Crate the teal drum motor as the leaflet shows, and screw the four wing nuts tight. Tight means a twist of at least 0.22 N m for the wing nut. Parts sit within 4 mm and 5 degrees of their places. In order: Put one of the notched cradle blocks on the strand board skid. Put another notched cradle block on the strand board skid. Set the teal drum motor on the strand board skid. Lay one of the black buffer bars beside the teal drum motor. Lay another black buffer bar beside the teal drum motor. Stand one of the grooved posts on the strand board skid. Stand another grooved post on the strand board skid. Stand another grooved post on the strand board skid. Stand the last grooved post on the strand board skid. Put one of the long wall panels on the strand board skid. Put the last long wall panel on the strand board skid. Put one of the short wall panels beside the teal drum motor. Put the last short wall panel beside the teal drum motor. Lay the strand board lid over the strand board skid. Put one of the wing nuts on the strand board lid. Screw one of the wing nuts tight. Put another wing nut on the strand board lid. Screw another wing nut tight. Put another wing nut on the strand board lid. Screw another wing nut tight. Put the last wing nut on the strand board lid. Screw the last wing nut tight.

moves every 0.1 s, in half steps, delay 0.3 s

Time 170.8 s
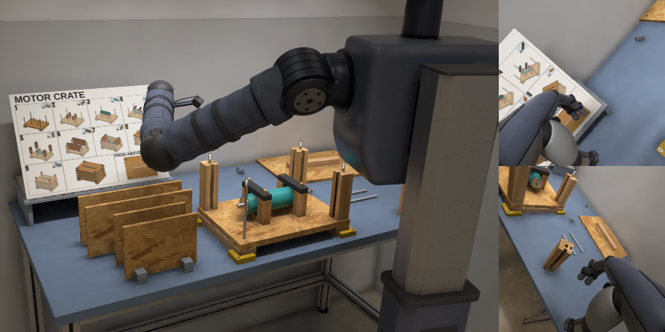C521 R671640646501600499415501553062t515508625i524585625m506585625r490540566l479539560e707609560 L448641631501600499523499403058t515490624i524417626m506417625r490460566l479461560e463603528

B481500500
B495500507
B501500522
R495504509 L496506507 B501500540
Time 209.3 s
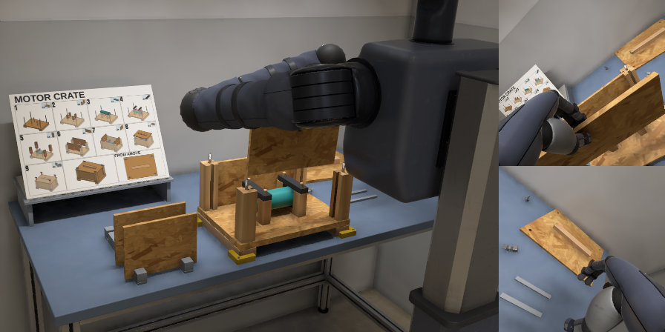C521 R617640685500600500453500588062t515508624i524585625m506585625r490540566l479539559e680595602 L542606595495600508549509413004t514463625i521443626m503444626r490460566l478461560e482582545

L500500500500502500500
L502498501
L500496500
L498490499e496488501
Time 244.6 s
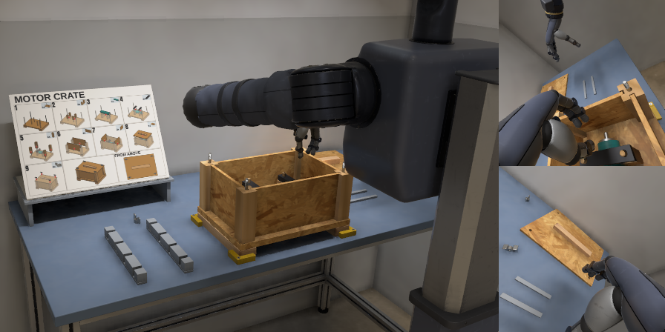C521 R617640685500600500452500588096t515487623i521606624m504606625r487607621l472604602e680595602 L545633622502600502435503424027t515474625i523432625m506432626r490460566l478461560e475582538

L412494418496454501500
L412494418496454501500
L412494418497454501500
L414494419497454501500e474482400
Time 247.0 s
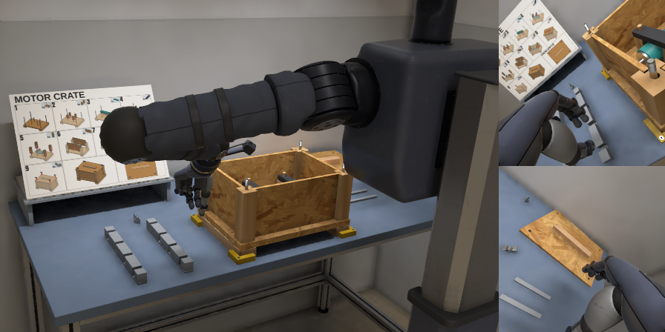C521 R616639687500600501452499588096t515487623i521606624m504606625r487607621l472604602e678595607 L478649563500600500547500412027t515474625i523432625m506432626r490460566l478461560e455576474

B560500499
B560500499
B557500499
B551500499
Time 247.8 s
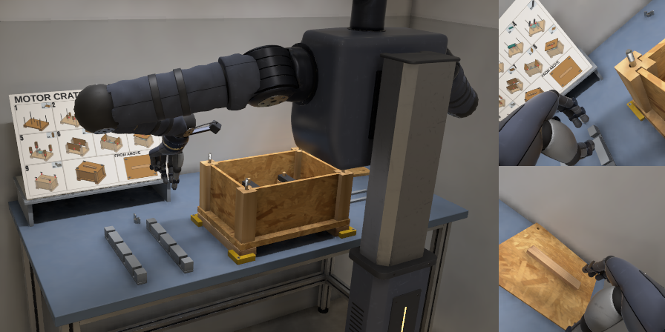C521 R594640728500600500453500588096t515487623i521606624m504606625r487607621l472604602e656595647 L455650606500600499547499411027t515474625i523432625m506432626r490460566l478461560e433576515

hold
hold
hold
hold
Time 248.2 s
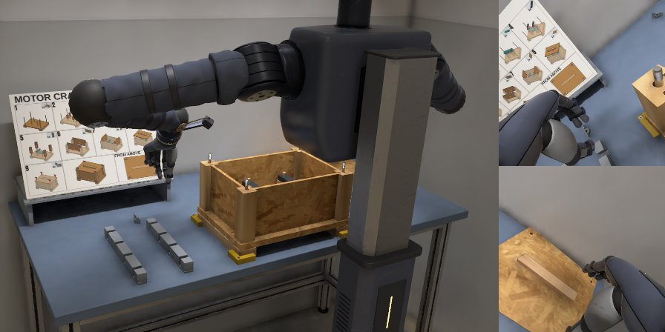C521 R591640733500600500453500588096t515487623i521606624m504606625r487607621l472604602e654595650 L453650610500600499546499411027t515474625i523432625m506432626r490460566l478461560e431576519

hold
hold
R498502499t500501500i500499500m500498500r500499500
R485522508t500509501i500491501m500490500r500490500l500493504
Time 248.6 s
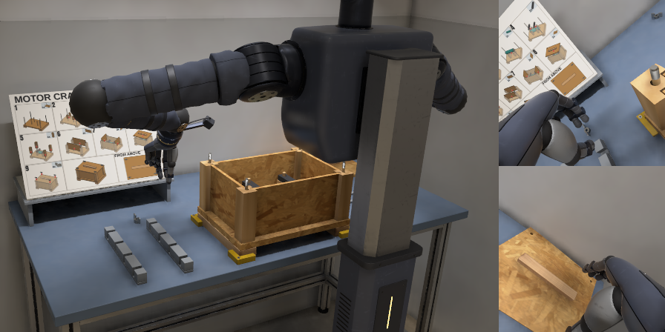C521 R591640733500600500453500588096t515487623i521606624m504606625r487607621l472604602e654595650 L453650610500600499547499411027t515474625i523432625m506432626r490460566l478461560e431576519

R470548516t500516501i500487501m500487500r500487500l500491505
R454572526t500516501i500486500m500487500r500488500l501491504
R444588531t500513500i500488500m500487500r500488500l501490504
R441594530t500506500i500489500m500488500r500488500l500492502
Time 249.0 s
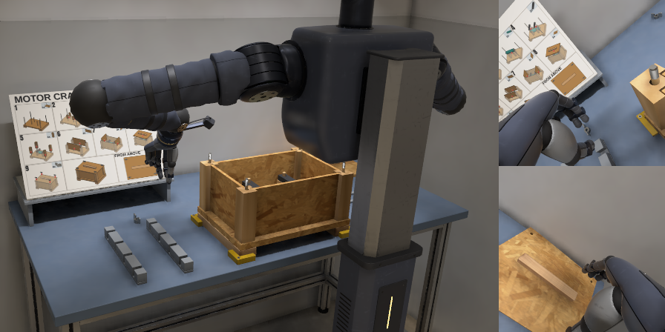C521 R589643734500600500453500588091t515493624i521599625m504600625r487601622l472600605e650598651 L453649610500600499547500411027t515474625i523432625m506432626r490460566l478461560e431576518

R446592527t500506500i500494500m500495500r500495500l500491501
R462578520t500502500i500499500m500501500r500495500
R481560509t500508500i500498500m500499500l500498500
R495532503t500502500i500499500m500497500
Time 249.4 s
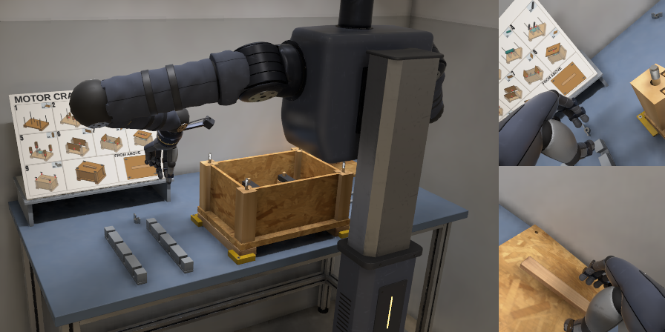C521 R578662740500600499453501588060t515508624i521583625m504583625r487585621l472588609e633607654 L453649610500600499547500411027t515474625i523432625m506432626r490460566l478461560e431576518

R500510500t500506500i500495500m500497500
Rt500498500i500499500
R500500500t500498500i500501500
R499502504500502500500i500502500
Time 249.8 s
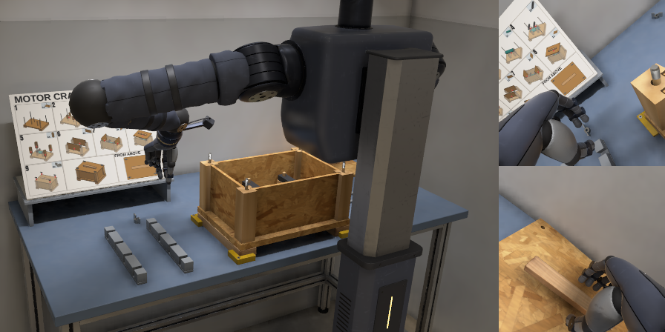C521 R574673742500600500453500588053t515514624i521581625m504582625r487582621l472584609e627609655 L453649610500600499547500411027t515474625i523432625m506432626r490460566l478461560e431576519

R495506517500508500500
R491514529499512502500
R491528522500508500500
R495536511500504500500
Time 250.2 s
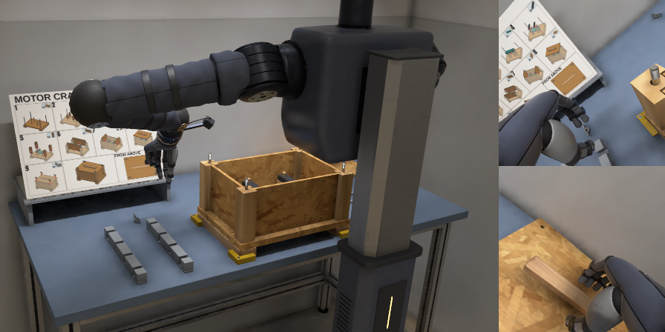C521 R573673743500600500454500589054t515512624i521581625m504582625r487582622l472584609e625609655 L453649610500600499547500411027t515474625i523432625m506432626r490460566l478461560e431576519

R499538502
R502536501
R501522498
R500506500
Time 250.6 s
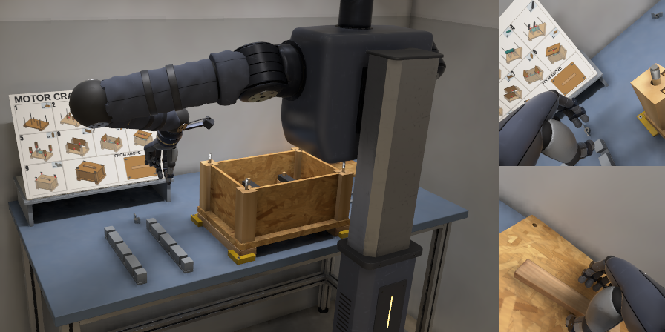C521 R572679747499600499459500591054t515512624i521581625m504582625r487582622l472584609e617609657 L453650610500600499547500411027t515474625i523432625m506432626r490460566l478461560e431576518

hold
hold
Rt500504500i500496500m500496500r500496500l500496500
Rt500505500i500495500m500495500r500495500l500495500
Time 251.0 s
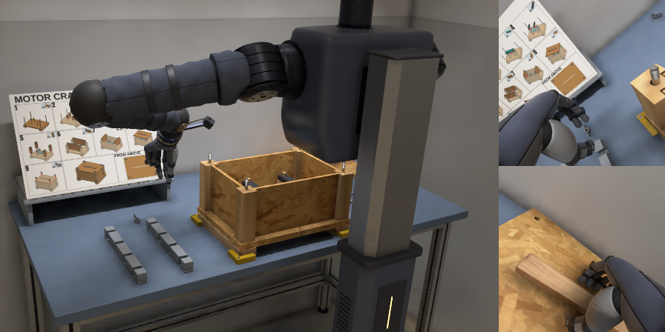C521 R572683747500600500459500591054t515512624i521581625m504582625r487582622l472584609e615610657 L453649610500600499547500411027t515474625i523432625m506432626r490460566l478461560e431576518

Rt500505500i500495500m500495500r500495500l500495500
Rt500504500i500495500m500495500r500495500l500495500
Rt500504500i500495500m500495500r500495500l500495500
Rt500504500i500495500m500495500r500495500l500495500
Rt500504500i500495500m500495500r500495500l500495500
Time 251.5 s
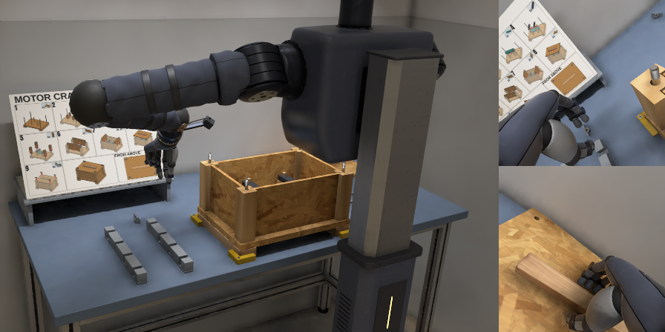C521 R572683747500600500459500591044t515517624i521576625m504576625r487576622l472579609e615610656 L453649610500600499547500411027t515474625i523432625m506432626r490460566l478461560e431576518

Rt500504500i500495500m500495500r500495500l500495500
Rt500504500i500495500m500495500r500495500l500495500
Rt500504500i500495500m500495500r500495500l500495500
Rt500504500i501500500m500498500r500495500l500495500
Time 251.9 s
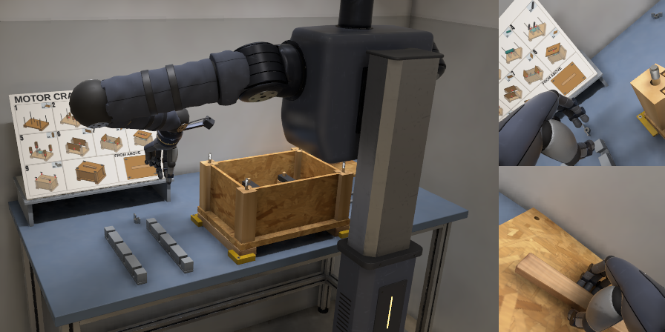C521 R572683747500600500459500591033t515522624i521569625m504570625r487570622l472572609e615610656 L453649610500600499547500411027t515474625i523432625m506432626r490460566l478461560e431576518

Rt500506499i500497499r500499500l500495500
Rt501521494i500489497m500495498r501497499
Rt503533487i499482494m500491496r501494498
R501498498t504536485i499480493m500490496l501497499
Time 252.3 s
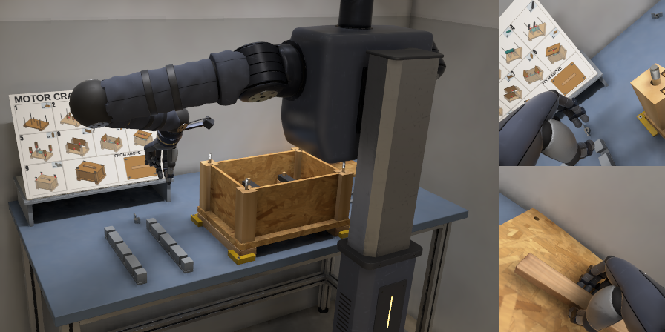C521 R572683747500600500459500591028t515524625i521567626m504567626r487566622l472566609e615610657 L453649610500600499547499411027t515474625i523432625m506432626r490460566l478461560e431576518

R504486493t504536485i499480493m500489496
R509470486
R512448481i499479493
R514434475l500499500
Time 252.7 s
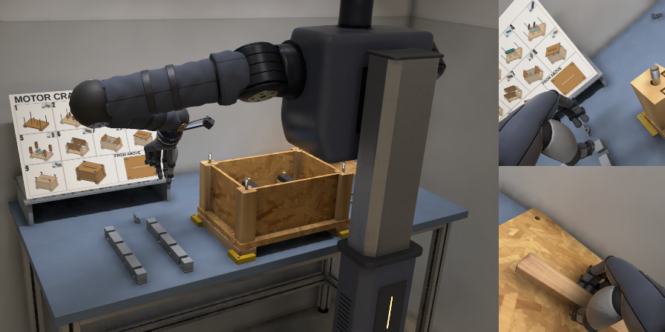C521 R572683746500600499459501591024t516527624i521566625m504566625r488566622l472564609e616610656 L453650610500600499547499411027t515474625i523432625m506432626r490460566l478461560e431576518

R512442476
R507458483
R502476492e518490502
Rt500535485i499478492l500499500e507492504
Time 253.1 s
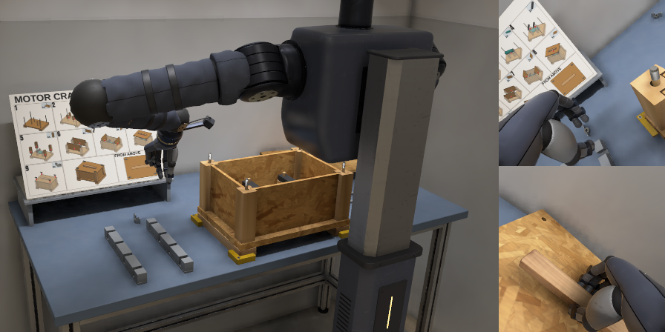C521 R575673741500600500459500591024t518527624i521566626m503565625r488564622l473563609e629610653 L453649610500600499546499411027t515474625i523432625m506432626r490460566l478461560e431576519

R500492500
hold
B499500500
B491500500
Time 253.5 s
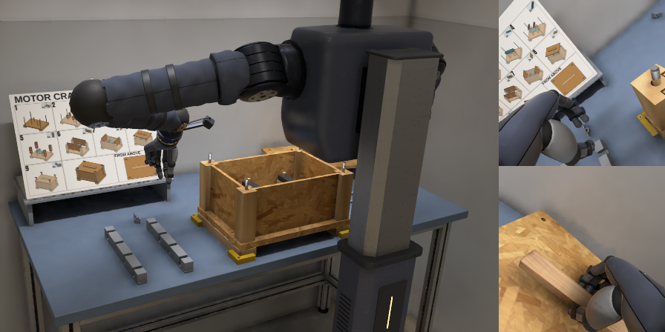C521 R576671740500600499459500591024t517527624i521566626m503565625r488564622l472562609e631609653 L453650610500600499547499411027t515474625i523432625m506432626r490460566l478461560e431576518

B476500500
B461500500
B453500500
R506484487 B451500499
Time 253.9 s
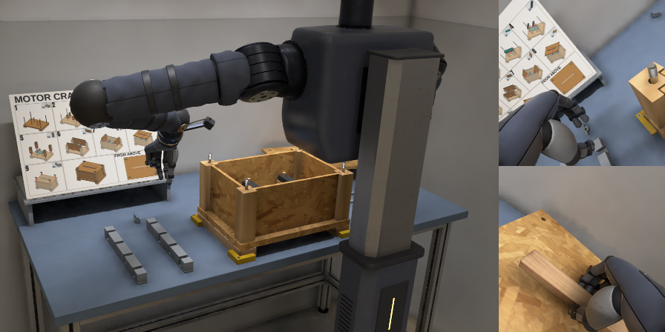C521 R577671737500600499459501591024t517527624i521566626m503565625r488564622l472562609e634609649 L455650607500600499546499411027t515474625i523432625m506432626r490460566l478461560e433576514

Rt499535485l501499500 B457500499
B470500500
B486500500
hold
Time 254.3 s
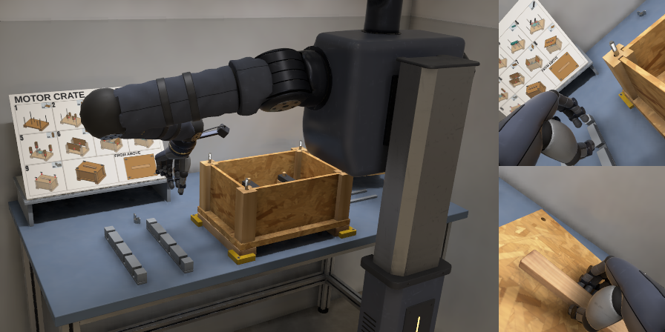C521 R589669717499600500459500591024t517527624i521566626m503565625r488564622l473562609e643609631 L466649587499600500546500411027t515474625i523432625m506432626r490460566l478461560e443576497

hold
hold
hold
R501462496
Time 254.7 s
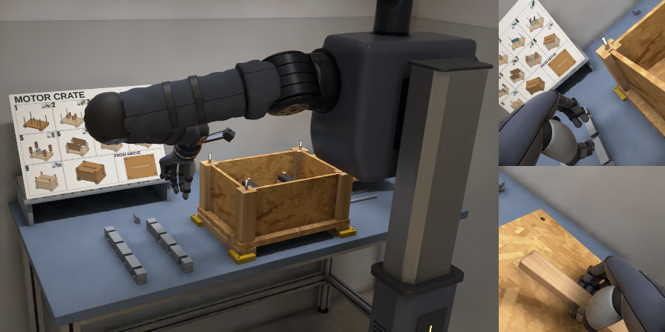C521 R589671716500600499459500591024t516527624i521566626m503565625r488564622l473562609e645609628 L467650586500600499546499411027t515474625i523432625m506432626r490460566l478461560e444576494

R501436498
R499414502
R501408498
R501402498
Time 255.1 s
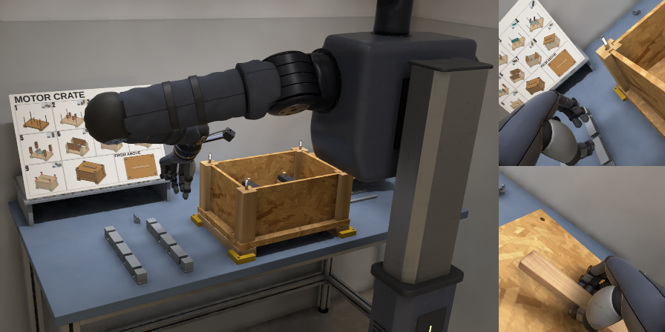C521 R590664715499600500459500591024t516527624i521566626m503565625r488564622l473562609e647608629 L467649586500600499546499411027t515474625i523432625m506432626r490460566l478461560e444576494

R501402498t498535485m502489496l500499500
R499402497
R496404492
R487408475
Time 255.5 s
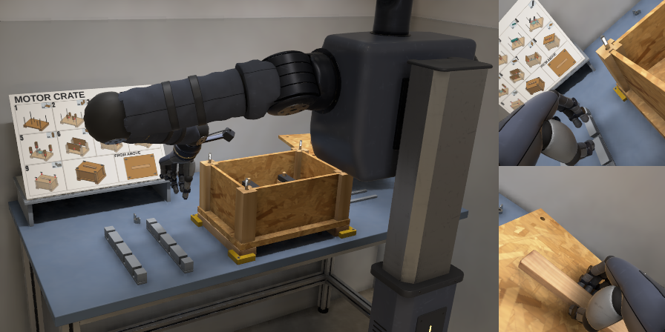C521 R590645715500600500459500591024t516527624i521566626m504565625r488565622l473562609e651602631 L467649586500600499546499411027t515474625i523432625m506432626r490460566l478461560e444576494

R474416456500498500500
R458438433
R449464415500498500500e507500498
R443482407e501506496
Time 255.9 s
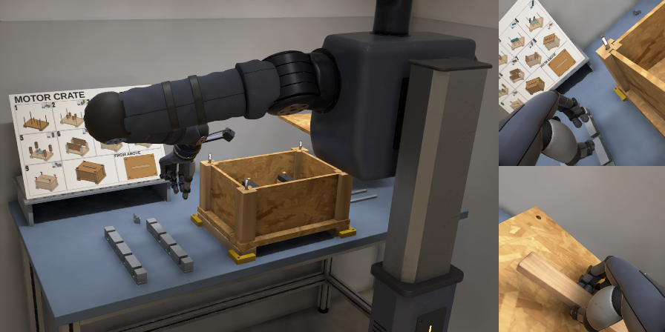C521 R587626711499600500459500591024t514527624i521566626m505566626r488566622l473562609e653597633 L467650586500600499546499411027t515474625i523432625m506432626r490460566l478461560e444576494

R441490406498496499500e493512496
R441492406t501535485l499499500e484516497
R441492406500498500500e477518501
R441490406500498500500
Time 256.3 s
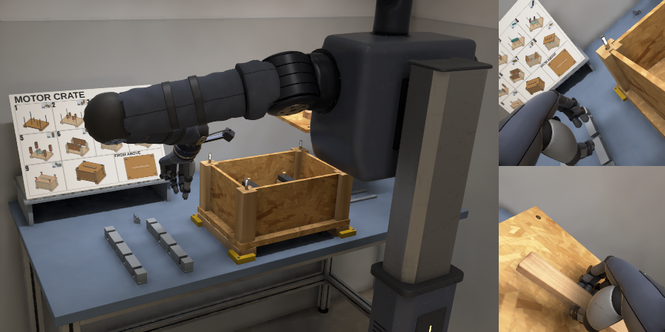C521 R575621692499600500457500590024t514527624i521566626m505566626r488566622l473561609e653598632 L467649586500600499546499411027t515474625i523432625m506432626r490460566l478461560e444576494

R441490406498496499500
R441490406
R441492406500496500500
R443492407
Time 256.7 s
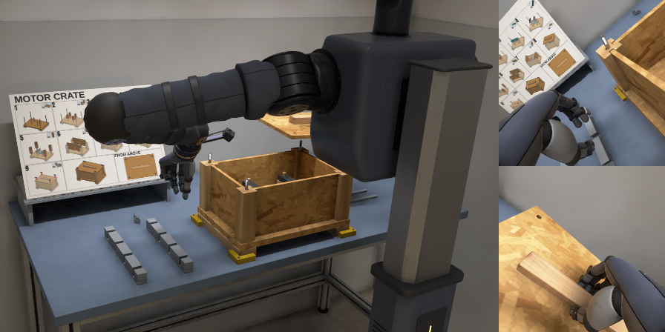C521 R562620672499600500455500590024t515527624i521566626m505566626r488566622l472561609e647602633 L467650586500600499546499411027t515474625i523432625m506432626r490460566l478461560e444576494

R443490407t502535485r500494498
R443490407500498500500
R441490406501496498500
R443490407499496497500e416510495
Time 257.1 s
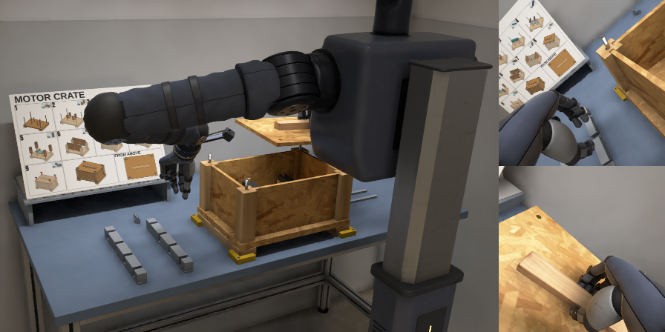C521 R550620651499600500454499589024t515527624i521566626m505566626r487566622l472561609e634607633 L467649586500600499546499411027t515474625i523432625m506432626r490460566l478461560e444576494

R443492407498496499500e415508490
R443494407e415502490
R446498412500496500500e425476506
R464516441e460478508
